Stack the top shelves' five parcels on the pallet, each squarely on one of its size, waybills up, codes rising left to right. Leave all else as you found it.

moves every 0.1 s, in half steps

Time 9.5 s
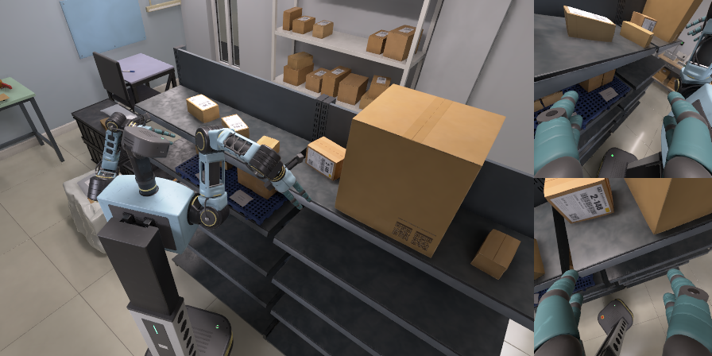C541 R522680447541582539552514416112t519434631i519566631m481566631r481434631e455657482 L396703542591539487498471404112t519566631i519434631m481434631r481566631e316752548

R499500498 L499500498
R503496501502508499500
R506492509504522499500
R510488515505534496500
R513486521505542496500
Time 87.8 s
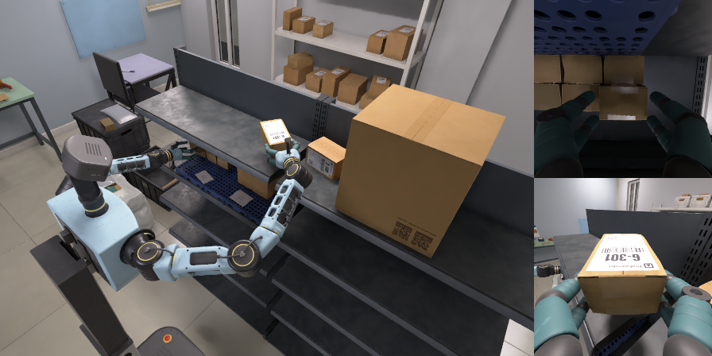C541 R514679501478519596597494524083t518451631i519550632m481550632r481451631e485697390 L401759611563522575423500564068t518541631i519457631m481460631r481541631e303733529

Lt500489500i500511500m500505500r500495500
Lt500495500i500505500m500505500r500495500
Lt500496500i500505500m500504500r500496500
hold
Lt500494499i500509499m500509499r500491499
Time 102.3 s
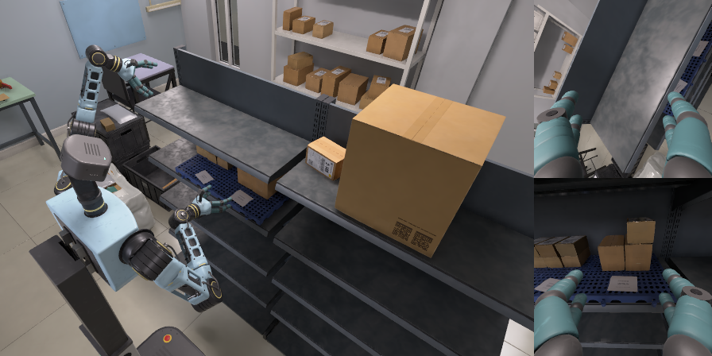C541 R450749508559521578579504439104t518440631i519560632m481560632r481440631e448765401 L378651585566563541490562422112t518566631i519434631m481434631r481566631e316684535

L495496487
hold
hold
hold
B501498498
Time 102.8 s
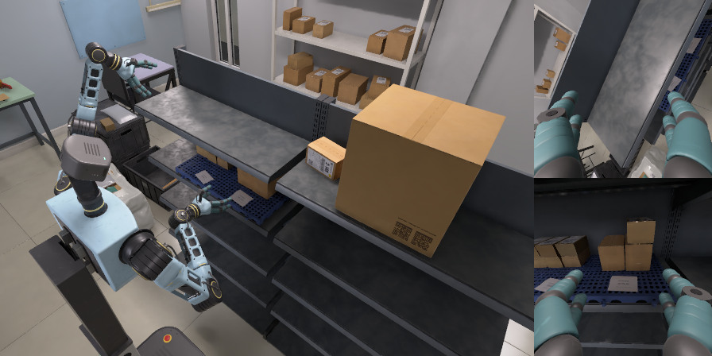C541 R450749508559521578579504439104t518440631i519560632m481560632r481440631e448765401 L377651585564566540488560421112t518566631i519434631m481434631r481566631e317681534

B505493494
B510485486
B516476479
B521468471
B526460465
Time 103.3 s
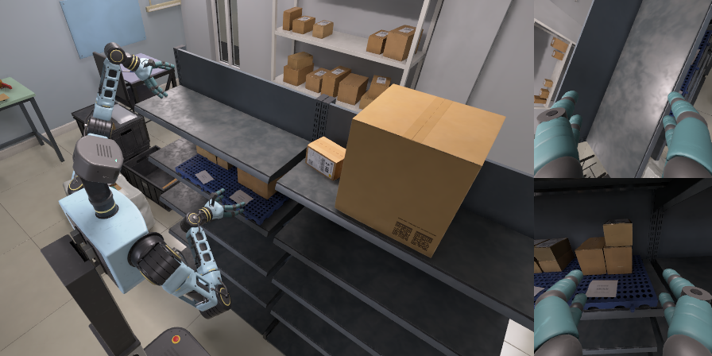C541 R465749502563521575576504435104t518440631i519560632m481560632r481440631e458765394 L396651582566565536484560422112t518566631i519434631m481434631r481566631e335681535

B529454459
B532448454
B535444450
B537441447
B538439446
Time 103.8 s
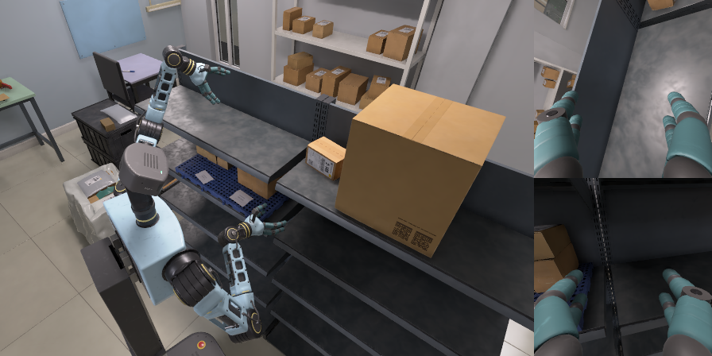C541 R513749475576521562562504422104t518440631i519560632m481560632r481440631e483765373 L460651566572565523469560426112t518566631i519434631m481434631r481566631e385681532

B538437445
B538437445
B537439446
B536443448
B534447452
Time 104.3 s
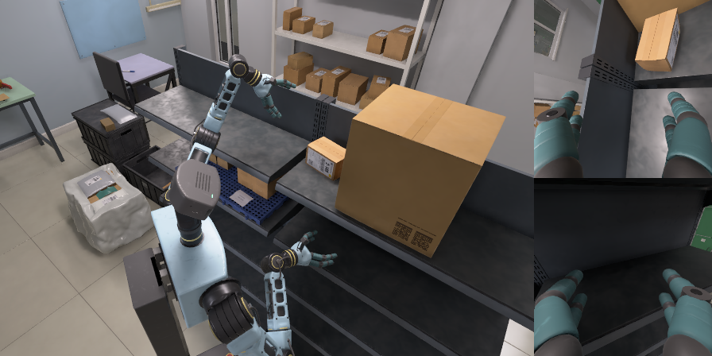C541 R557749437586522546547504412104t518440631i519560632m481560632r481440631e508765343 L523651537575566510456560433112t518566631i519434631m481434631r481566631e442681518

B531452457
B527458463
B522465468
B518472475
B513480482
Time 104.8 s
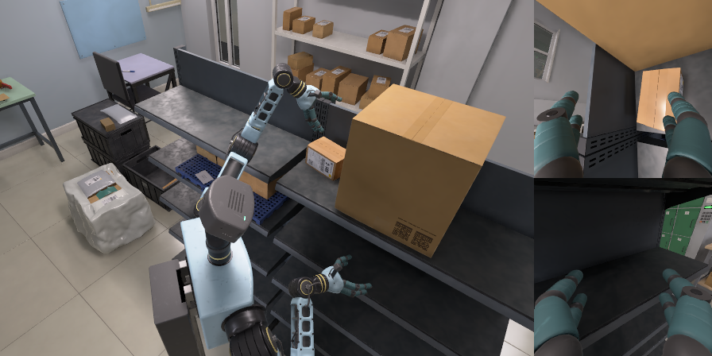C541 R579749412591522537537504407104t518440631i519560632m481560632r481440631e521765321 L556651514575566501449560439112t518566631i519434631m481434631r481566631e478681503

B508489490
hold
hold
hold
hold
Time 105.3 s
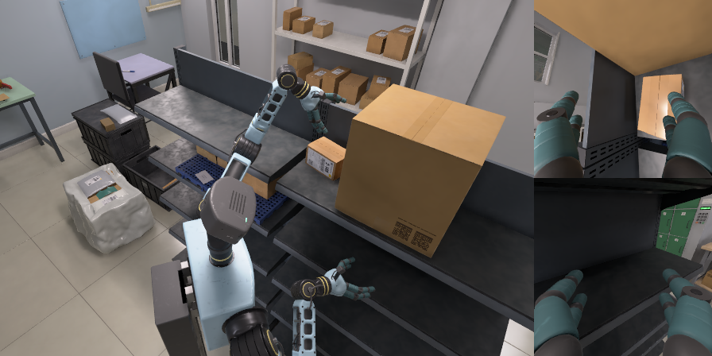C541 R581749409591521535535504406104t518440631i519560632m481560632r481440631e523765318 L559651512576565500448560439112t518566631i519434631m481434631r481566631e483681501

hold
hold
hold
hold
hold
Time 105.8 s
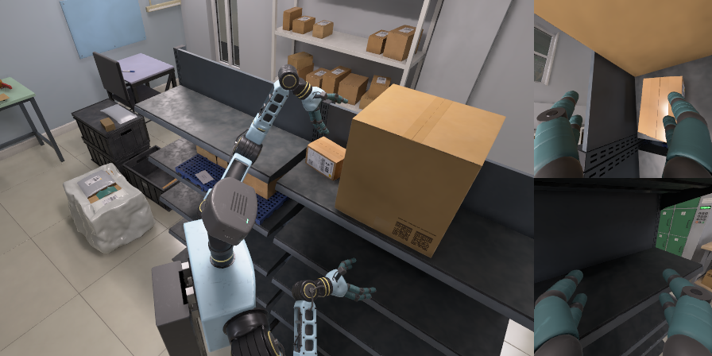C541 R582749408591521535535504406104t518440631i519560632m481560632r481440631e523765318 L560651511575566500448560439112t518566631i519434631m481434631r481566631e483681501

hold
hold
hold
hold
hold
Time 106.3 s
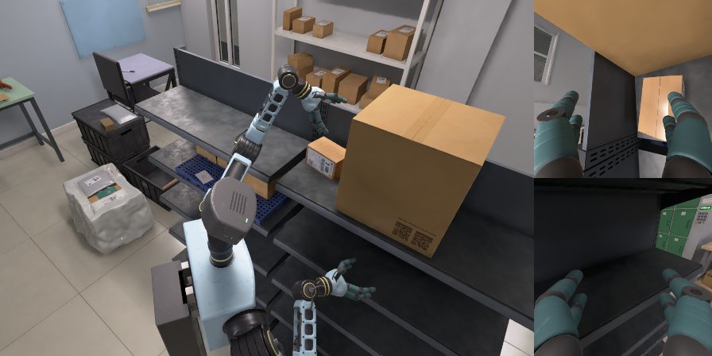C541 R582749408591521535535504406104t518440631i519560632m481560632r481440631e523765318 L560651512575566500448560439112t518566631i519434631m481434631r481566631e483681501

Le480488504
Le465480505
Le457474506
Le460474503
Le461474500
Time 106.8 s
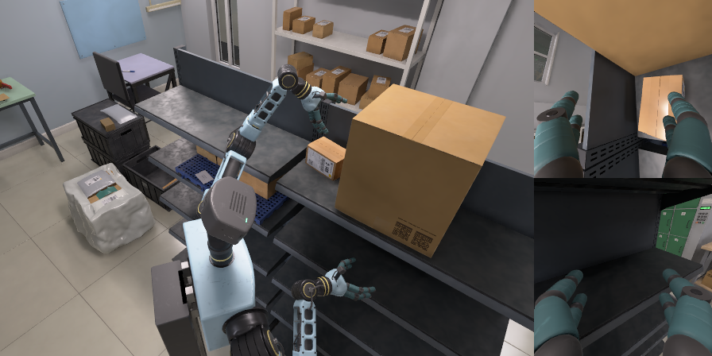C541 R581749408591521535535504406104t518440631i519560632m481560632r481440631e523765318 L560651512575566500448560440112t518566631i519434631m481434631r481566631e477678502

Le464474497
Le466474496
hold
hold
hold
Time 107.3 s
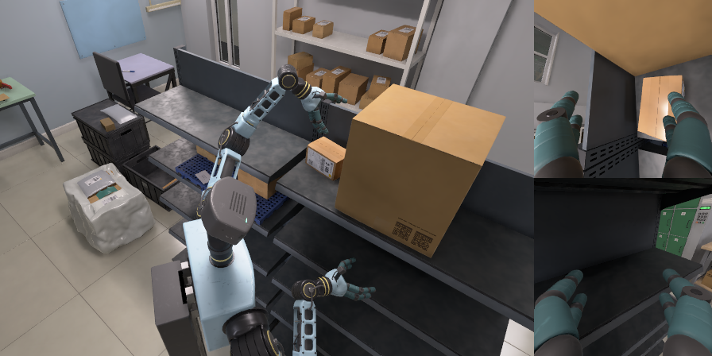C541 R582749408591521535535504406104t518440631i519560632m481560632r481440631e523765318 L560651512576566500448560439112t518566631i519434631m481434631r481566631e471673501

hold
hold
L479524496504504509500
L463550493504508520500
L464572486498514527500
L480578482488518529500
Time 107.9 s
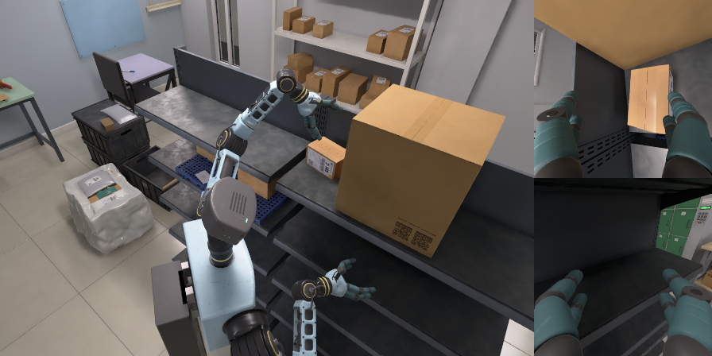C541 R581749408591521535535504406104t518440631i519560632m481560632r481440631e523765318 L556659511569573497439555442112t518566631i519434631m481434631r481566631e468676503

L507570480478518526500
L527556487473514524500
L531538503475510523500
L525524518481504523500
L511512517490502517500
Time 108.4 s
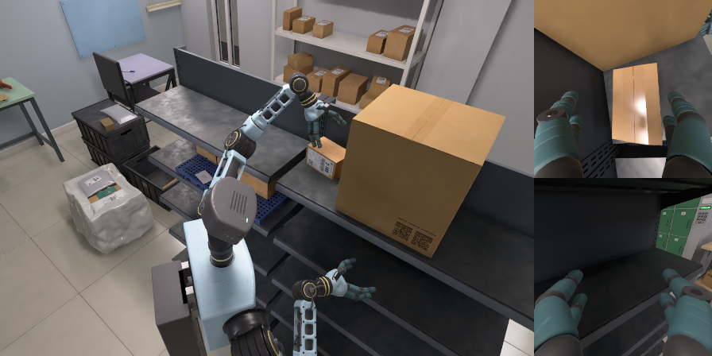C541 R582749408591522535535504406104t518440631i519560632m481560632r481440631e523765318 L560669511554581479427533441112t518566631i519434631m481434631r481566631e476676501

hold
hold
L495498498
hold
hold
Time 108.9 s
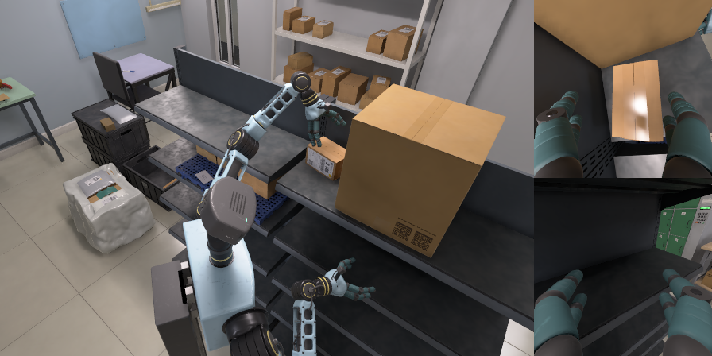C541 R581749408591521535535504406104t518440631i519560632m481560632r481440631e523765318 L560669512552582478426531440112t518566631i519434631m481434631r481566631e479675499

L504536488500498500500e479520517
L504570479
L505596474500498500500
L504596477
L503584481
